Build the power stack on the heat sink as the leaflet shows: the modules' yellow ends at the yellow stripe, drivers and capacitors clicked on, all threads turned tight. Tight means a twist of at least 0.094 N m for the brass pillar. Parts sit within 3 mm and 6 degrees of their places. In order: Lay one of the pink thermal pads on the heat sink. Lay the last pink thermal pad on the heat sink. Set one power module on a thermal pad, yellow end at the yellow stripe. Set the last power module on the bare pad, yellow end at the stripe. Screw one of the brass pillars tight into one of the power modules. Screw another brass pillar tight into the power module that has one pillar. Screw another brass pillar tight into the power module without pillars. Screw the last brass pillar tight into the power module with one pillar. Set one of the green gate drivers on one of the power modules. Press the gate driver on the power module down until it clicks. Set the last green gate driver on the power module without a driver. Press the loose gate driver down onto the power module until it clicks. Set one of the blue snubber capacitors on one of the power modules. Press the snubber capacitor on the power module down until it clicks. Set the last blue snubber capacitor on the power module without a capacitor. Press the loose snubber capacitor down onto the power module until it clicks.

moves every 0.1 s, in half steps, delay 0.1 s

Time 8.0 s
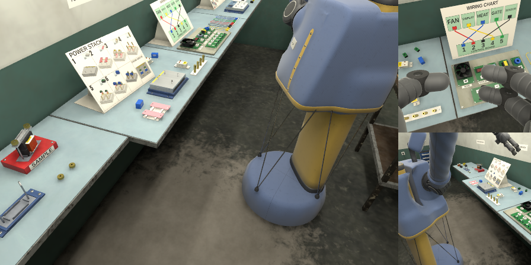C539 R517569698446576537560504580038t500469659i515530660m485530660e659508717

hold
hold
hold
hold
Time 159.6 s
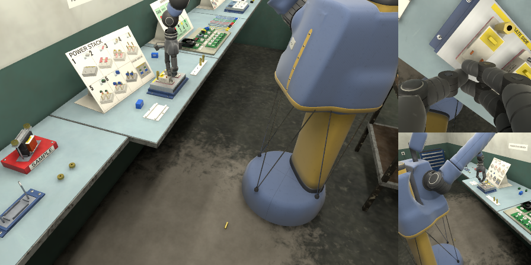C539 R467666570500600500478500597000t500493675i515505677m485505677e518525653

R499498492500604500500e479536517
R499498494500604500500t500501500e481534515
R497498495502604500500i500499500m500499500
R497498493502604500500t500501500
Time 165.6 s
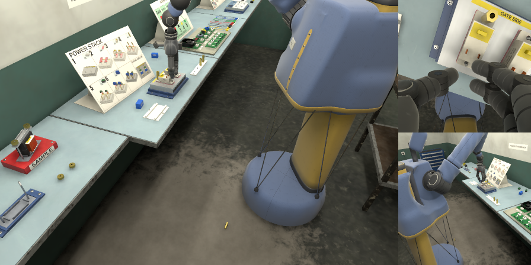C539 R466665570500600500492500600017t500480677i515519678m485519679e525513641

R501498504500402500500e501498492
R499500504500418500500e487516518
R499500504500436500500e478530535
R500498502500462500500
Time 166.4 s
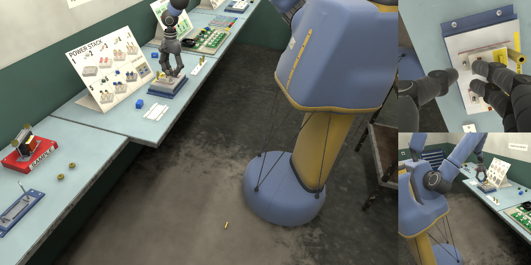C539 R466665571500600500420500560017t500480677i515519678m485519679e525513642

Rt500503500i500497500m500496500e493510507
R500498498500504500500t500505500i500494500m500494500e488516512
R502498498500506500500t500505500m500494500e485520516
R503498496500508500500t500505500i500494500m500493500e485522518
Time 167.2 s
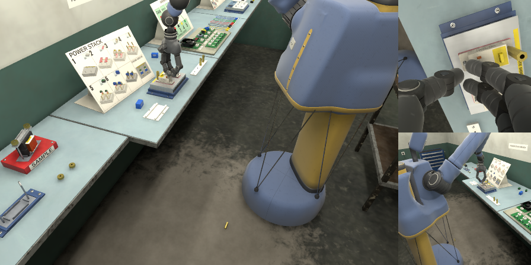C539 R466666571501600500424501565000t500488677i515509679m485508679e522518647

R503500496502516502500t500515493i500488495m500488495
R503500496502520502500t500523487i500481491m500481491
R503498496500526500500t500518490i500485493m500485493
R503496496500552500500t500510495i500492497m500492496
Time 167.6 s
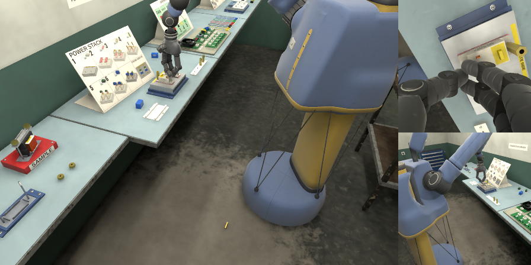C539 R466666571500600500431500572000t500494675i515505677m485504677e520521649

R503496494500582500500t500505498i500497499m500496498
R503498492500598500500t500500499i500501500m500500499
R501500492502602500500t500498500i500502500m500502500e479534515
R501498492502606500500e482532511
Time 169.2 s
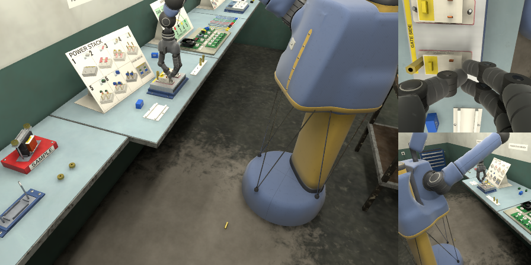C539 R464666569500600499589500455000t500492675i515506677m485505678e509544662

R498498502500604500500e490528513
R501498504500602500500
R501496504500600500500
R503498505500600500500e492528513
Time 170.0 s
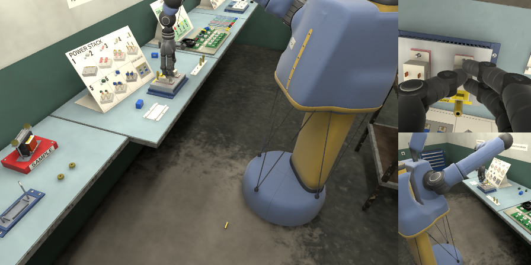C539 R463666570499600499465499407000t500493675i515506677m485510680e506555668

R507504507502602498500e494524509
R509506509502596498500e495520507
R509506507502566498500e497508504
R510504504500536498500m500489496e500496498
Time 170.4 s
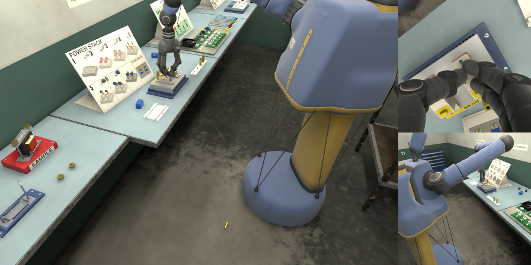C539 R464665571499600499412499453000t500493675i515506677m485515681e505558670

R508502499502522498500m500490497e503486492
R508502499502518498500e503486492
R508502501500516498500e505484495
R508502501500516498500e503488496
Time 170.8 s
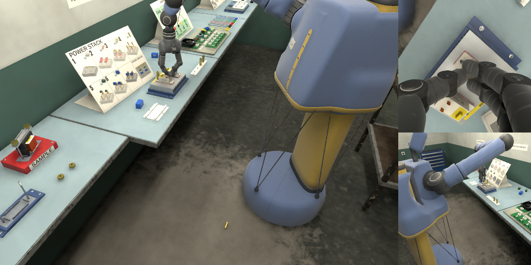C539 R464665571499600500404499471000t500493675i515506677m485514681e506555669

Re501496496
hold
hold
hold
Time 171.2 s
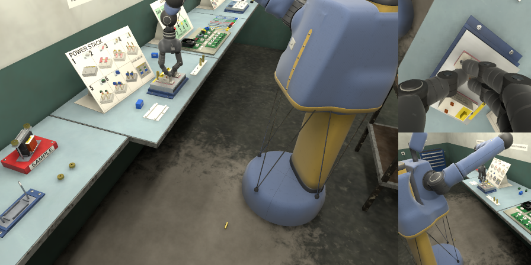C539 R464665571499600500402499479000t500493675i515506677m485516682e507553668

R506502501500498498500e499496494
R506502501500496498500t500497501i500503501m500491496e503486492
R506500501500492498500t500491501i500509501m500498496e506480491
R506498501500488498500t500488501i500512501m500503497e506480489
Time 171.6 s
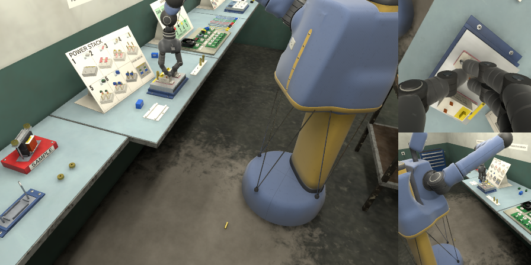C539 R464665571499600500402499478000t500492675i515506677m485515681e508551668

R504498499500476498500t500490500i500510500m500503497
R502496498500460498500i500506500m500504499
R498496498500436500500t500498500e502488490
R497496495500412500500
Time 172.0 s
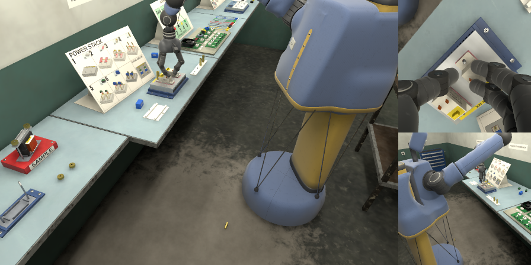C539 R464665572500600500408500462015t500480676i515518678m485518678e509547666

R497496493500404500500
R497498493500406500500
R499498494500410500500
R499498494500406500500
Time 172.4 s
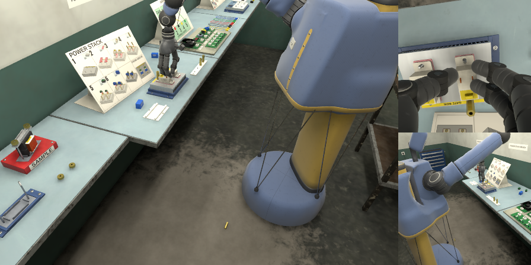C539 R463665571500600500456500410017t500480676i515519678m485519678e510544664

R499496494500400500500e506482485
R501496492498398502500
R504496490498396502500e509474481
R503498492500396500500e508472477
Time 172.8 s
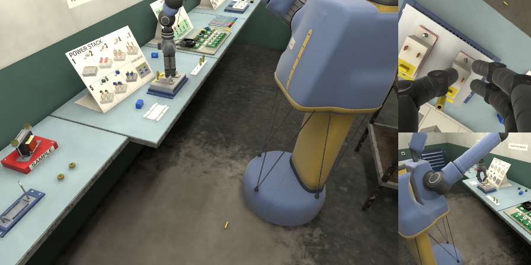C539 R463665570500600499526499404017t500480676i515519678m485519678e511540661

R505496493500396500500e508472475
R507498493500394500500e509476479
R507496493500394502500e511474480
R507498495500394500500e511474480
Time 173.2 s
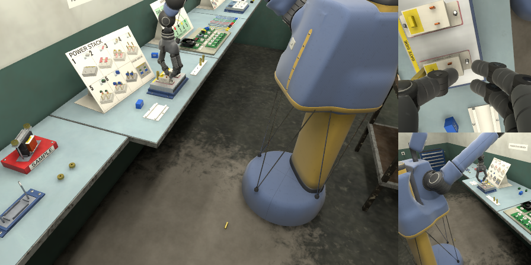C539 R463665569500600500586500448017t500480676i515519678m485519678e514533656

R509496495500394500500
R509498497500400500500
R507498497498416500500e500502502
R504498499498438500500e487526518
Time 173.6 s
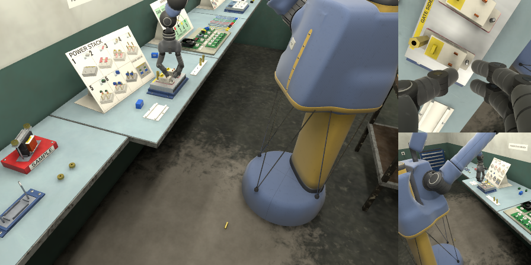C539 R465665568500600500598500519017t500480676i515519678m485519678e516527651

R504498499500466500500
hold
hold
hold
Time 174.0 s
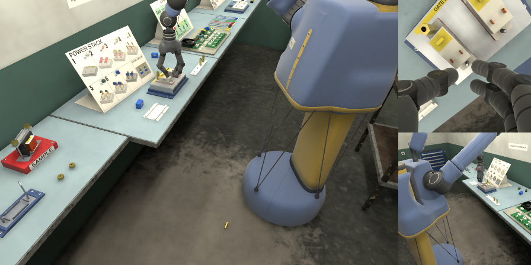C539 R465665568500600500592500540017t500480676i515519678m485519678e515529653

hold
R502498500
hold
R502498500
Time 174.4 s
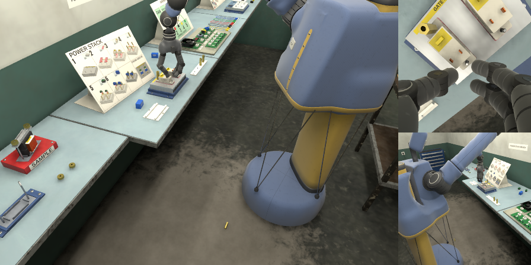C539 R465665568500600500592500539017t500480676i515519678m485519678e515529653

hold
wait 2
R502498498500502500500t500504500i500495500m500495500e490520513
R502498498500506500500e485530518
R500500498500508500500t500504500i500495500m500495500e485530518
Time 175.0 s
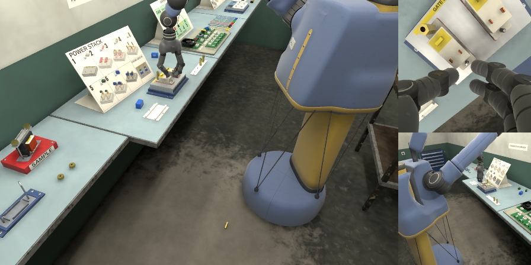C539 R465665568501600500592499538013t500482676i515517678m485517678e515530654

R500498498500508502500t500504500i500495500m500495500e488526512
R502498498500510500500t500504500i500495500m500495500e491520509
R502498498500512500500t500504500i500495500m500495500
R501498496500514500500t500504500i500495500m500495500
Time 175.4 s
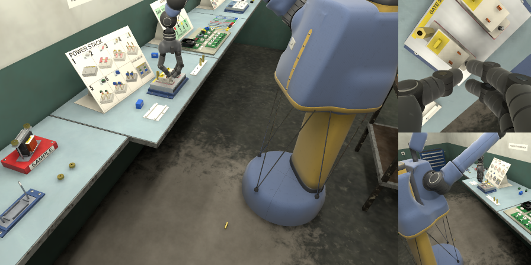C539 R465666568501600500595500532002t500487676i515511678m485511678e513535658

R503500496500516500500t500504500m500496500
R500498498500520500500t500502499i500497499m500498499
R500498500502530500500t500510495i500491496m500491496
R498498500502558500500t500519490i500484492m500484492
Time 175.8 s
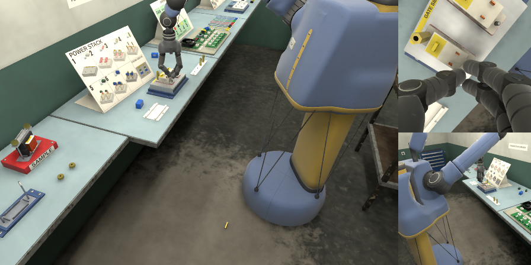C539 R465666568500600500598500519000t500491676i515506678m485507678e512536658

R498498500502584500500t500522488i500482491m500482491e488526510
R496498501500598502500t500515492i500487494m500488494
R496496501500600502500t500509496i500493497m500493497
R498498502500584500500t500503499i500498499m500498500e488526510
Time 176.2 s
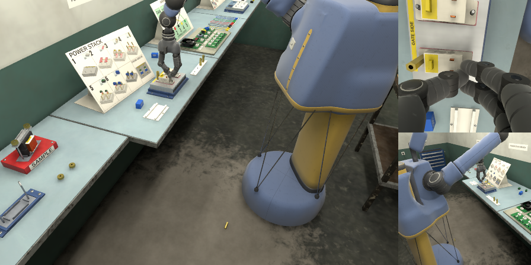C539 R464666569500600500592500460000t500494674i515503677m485503676e510541660

R500498500502560500500t500497501i500502501m500503501
R502498498502546500500
R502498500500540500500i500501500m500501500
R500496502500526500500
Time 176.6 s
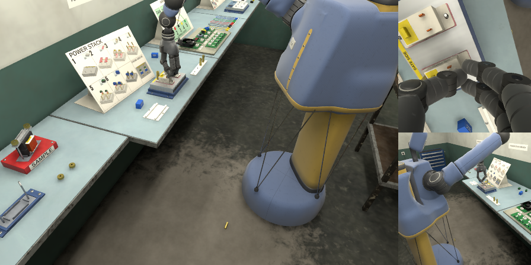C539 R463666569500600500569500427000t500492675i515505678m485506677e509545662

R500496500500512500500
hold
hold
R502498498500512500500t500501500i500499500m500499500
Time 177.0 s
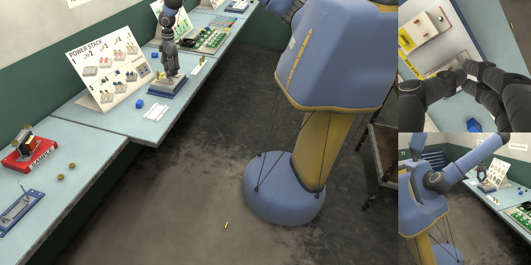C539 R463666569500600500559500419000t500492675i515506677m485506677e508546663

R502498500500528500500
R502498502500542500500e497510504
R502498502500550500500
R502498500502548500500
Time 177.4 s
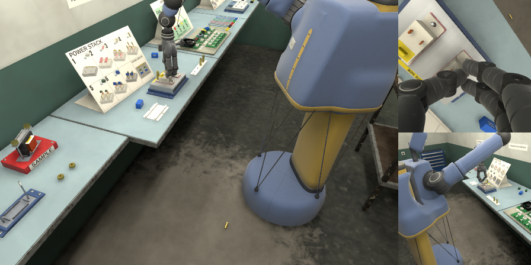C539 R463666570500600500539500408000t500492675i515505678m485506677e508547664

R502498500502544500500
R502498500500542500500
R502496502500538500500
R502496500500524500500
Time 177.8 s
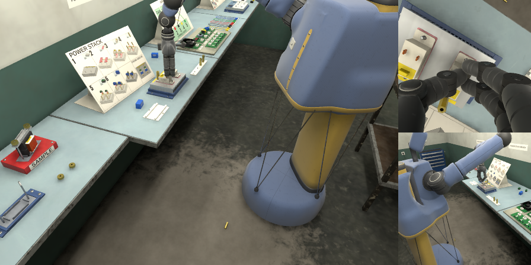C539 R463666570500600500508500400000t500492675i515505678m485506677e507550665

Ri500498500
Ri500499500
hold
R502498498500502500500i500499499
R504498501500514500500e500500500
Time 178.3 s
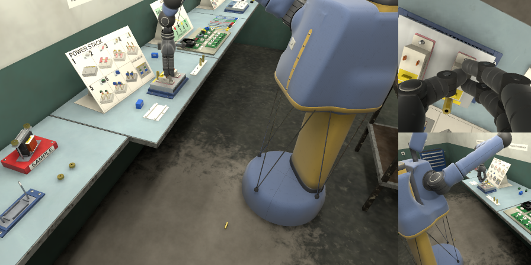C539 R463666570500600500501500400000t500492675i515505678m485506677e507551666

R504498501500528500500e505486495
R504498501502542500500e507478491
R504496501502550500500
R504498501500550500500e497508506
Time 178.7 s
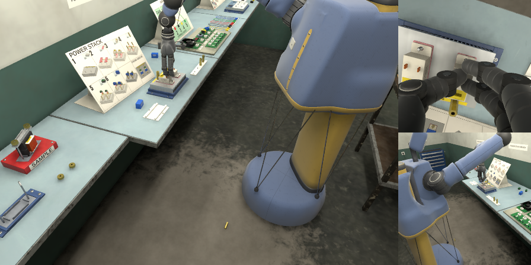C539 R463666571500600500482500402000t500492675i515505677m485505677e508548665

R502498502500544500500
R504498503500542500500
R504498499500538500500
R504496499500524500500
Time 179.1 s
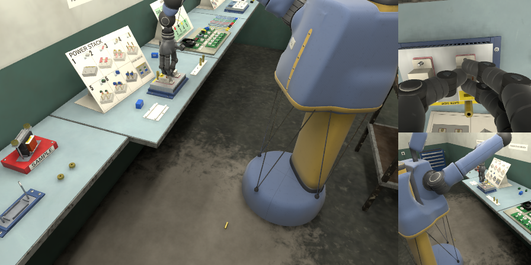C539 R463666571500600500454500411000t500492675i515505677m485505677e508549666

R502496498
hold
hold
R502498498500514502500
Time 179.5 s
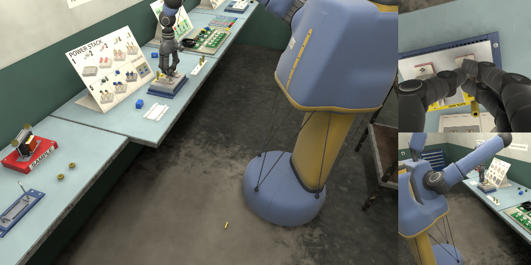C539 R464666571501600500442500419000t500492675i515505677m485505677e508550666

R504498499500530502500e501502504
R504498501500544500500e507482493
R504496501500550500500e507480491
R506496501502548500500
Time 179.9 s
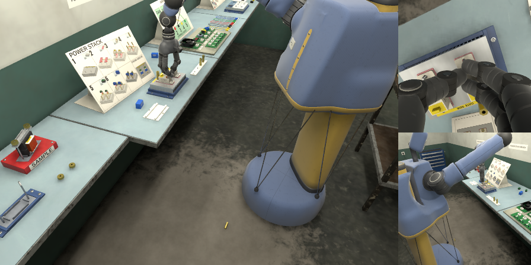C539 R463666572500600500424500435000t500492675i515505677m485507678e508549666

R508498501500544500500
R506500501500542498500
R506500501500538498500
R508502501500524498500
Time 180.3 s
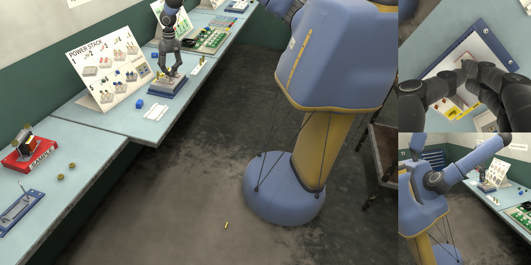C539 R464666572500600500409500458000t500492675i515505677m485512680e508549667

R508502501500510500500
hold
hold
R504502501502498498500
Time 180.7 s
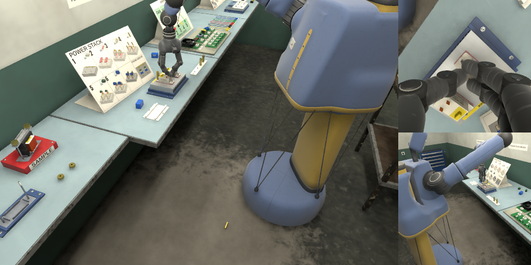C539 R464665571499600499405499468000t500492675i515505677m485514680e508550668

R504500501502494498500t500497500i500502500m500494497e499498494
R504498501500492498500t500492501i500509501m500501498e501496496
R504498501500488498500t500488501i500513501m500505498
R502496500500476498500i500511501m500508500
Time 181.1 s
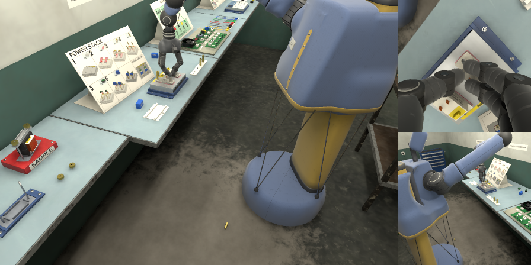C539 R464665572500600500406500465002t500487676i515510678m485512678e509549667

R500498498500462500500i500507500
R499498496500436500500e501490492
R499496496500412500500
R497496493500402500500e505478483
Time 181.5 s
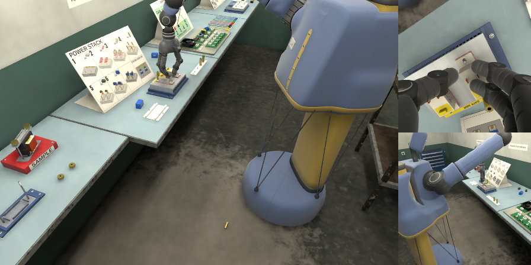C539 R464666572500600500425500434017t500480676i515519678m485519678e509547666

R497496493500400500500
R499496492500400500500e507476483
R501496492500400502500e507476483
R501496492500398502500e509474483
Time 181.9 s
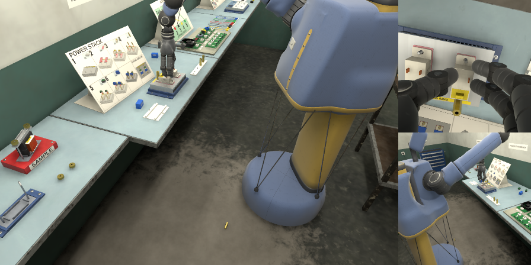C539 R463665571500600500488500401017t500480676i515519678m485519678e510542662

R501498492500396500500e507476481
R503498492500394500500e509476481
R505498493500394500500e509476481
R505498493500412500500e499498494
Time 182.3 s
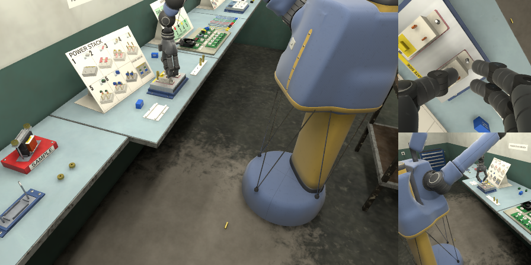C539 R463665569500600500559500419017t500480676i515519678m485519678e513536658

R505496495500434500500e491518507
R504500499500462500500
R502498498500484500500
hold
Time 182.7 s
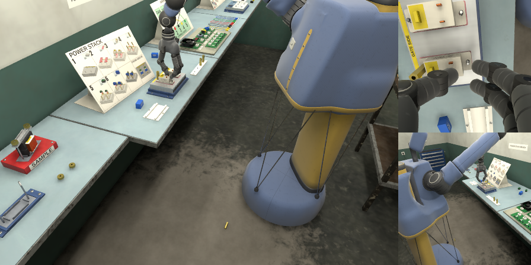C539 R463666569500600500586500450017t500480676i515519678m485519678e512536658

hold
R502498498500504500500t500501500i500498500m500498500
R502498500500508500500t500504500i500495500m500494500
R502498500500508500500i500495500
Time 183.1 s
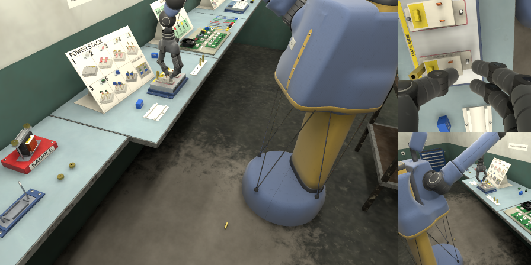C539 R463665569500600500586500449016t500480676i515518678m485518678e512536658

R502500498500508500500t500504500i500495500m500494500
R502500498500510500500t500504500i500495500m500494500
R502500498500512500500t500504500i500495500m500494500
R502498498500514500500t500504501i500495500m500495500
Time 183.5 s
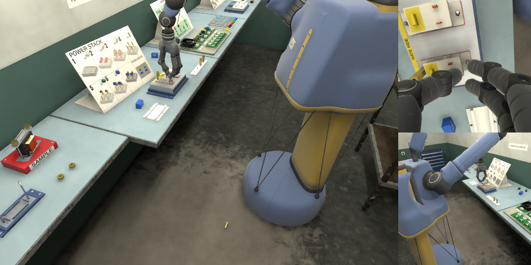C539 R463666569500600500582500443003t500485676i515512678m485511679e512537658

R502498498500516500500t500504501i500495500
R500498500500520500500t500505500
R500500500500528500500t500507497i500494498m500494498
R500498502500546500500t500511495i500491496m500491496e493514507
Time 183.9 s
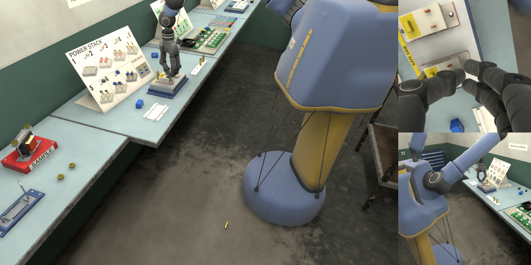C539 R463666569500600500574500432000t500491677i515507678m485507679e511538659

R500496502500560500500t500513494i500490495m500490495
R502496502500560500500t500512494i500491496
R502498500502550500500t500507497i500495498m500495498
R502498500502542500500t500503499i500498499m500498499e495512503
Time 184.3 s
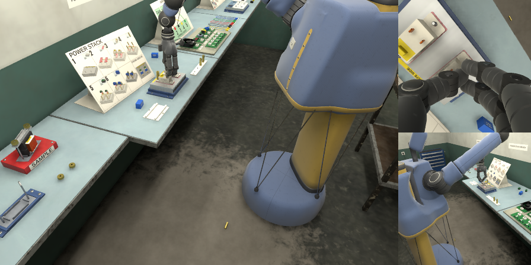C539 R463666570500600499542499409000t500494675i515504677m485504677e510541662

R502496498500538500500t500499500i500501500m500501500
R502498500500524500500t500498500i500501500m500501500
R502498500t500499500
Rt500501500i500499500m500499500
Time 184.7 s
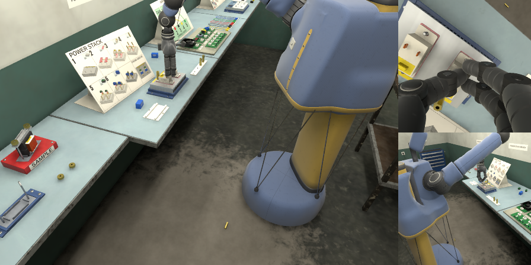C539 R463666570500600500521500402000t500492676i515506677m485506678e510543662

hold
R502496498500502500500
R502496498500514500500
R502498500500528500500t500500499
R502498502502542500500e495512505
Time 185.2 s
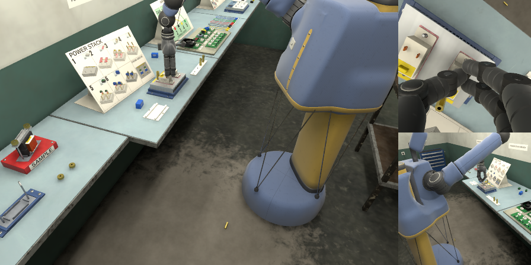C539 R463666570500600500515500401000t500492676i515506678m485506678e510543663

R502498502502550500500
R504498501500550502500t500502500i500498500m500495499
R504500503500544500500
R503500505500542500500e497512506
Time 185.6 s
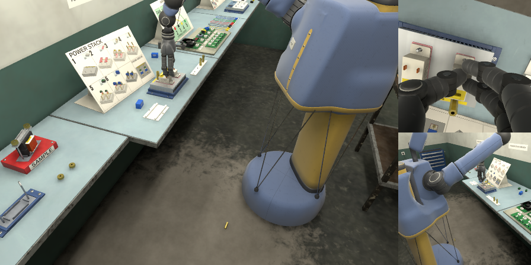C539 R463666570500600499481499402000t500492676i515505678m485508679e509546664

R503502505502538500500
R503502505502524500500
R503502505502510498500
hold
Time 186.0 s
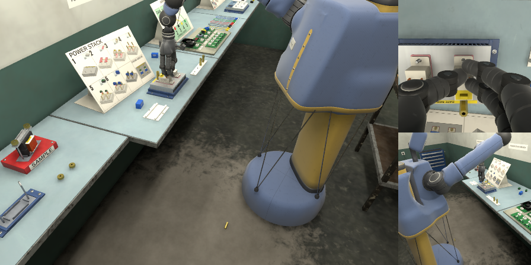C539 R463665570499600499460499408000t500492676i515505678m485512681e509547665

hold
hold
R502502502502498500500t500501499
R502500502502496500500t500499499i500501499m500492496
R504500503502492498500t500493500i500507500m500499497
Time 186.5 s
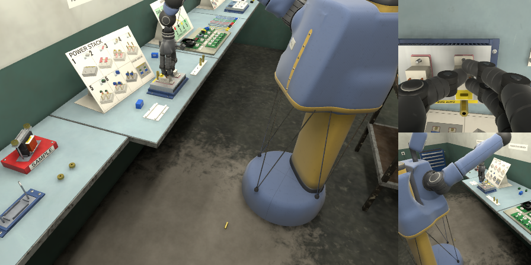C539 R463665571499600499461499408000t500492676i515505678m485512681e509547666

R504498503502488498500t500489501i500512500m500505497
R502496498502476500500t500489501i500512500m500506497
R503496496500460500500i500508500m500506498
R501496492500434500500m500504500e502486488
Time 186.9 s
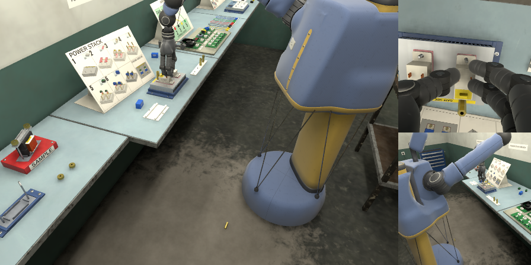C539 R463665571500600500473500404013t500481677i515516678m485517678e509547665

R501496492500412500500e505478483
R502496490500402500500e507474481
R503498492500400500500e507478483
R503498494500408500500m500499500e506480485
